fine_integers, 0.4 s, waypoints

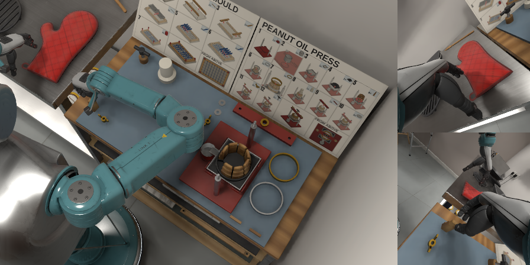R 389 20 114, 0 2 -100, 25 97 2, 19, tips 14 30 125, 24 64 126, 6 64 125. L 415 281 122, 0 0 -100, -100 0 0, 96, tips 15 12 123, 21 -106 124, 4 -106 125. Base. Camera -57 -578 1387, 34 16 -92, 42 -91 -1
38936,1994,11417,-3937,-31146,-376,1879,1439,3004,12468,2412,6407,12586,597,6359,12512,41508,28125,12165,-22212,22212,5,9600,1515,1197,12310,2122,-10565,12424,411,-10619,12530,0,0,0

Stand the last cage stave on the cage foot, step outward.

38975,1968,9022,-3833,-31214,-450,1909,1451,2979,12472,2410,6413,12585,595,6365,12509,41505,28137,12157,-22214,22214,1,9600,1513,1192,12311,2123,-10560,12426,411,-10614,12531,-6,-8,0
